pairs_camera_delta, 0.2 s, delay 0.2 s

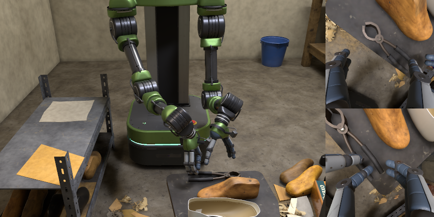R 132 241 1276, 18 97 17, -48 24 -84, 28, tips 0 -23 145, 12 22 147, -12 22 147. L 237 207 1331, 2 99 14, -81 10 -57, 126, tips 0 76 146, 12 -74 147, -12 -74 147. Camera 1129, -2 -89 -45

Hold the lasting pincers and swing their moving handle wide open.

R: position x=+1 y=+10 z=+3 rotation rx=+2.9 ry=+0.1 rz=+1.1 grip=+1 thumb thumb_x=+0 thumb_y=+0 thumb_z=+0 index index_x=+0 index_y=+0 index_z=+0 middle middle_x=+0 middle_y=+0 middle_z=+0 | L: position x=+2 y=+9 z=+5 rotation rx=+10.7 ry=-0.6 rz=-2.0 thumb thumb_x=+0 thumb_y=+0 thumb_z=+0
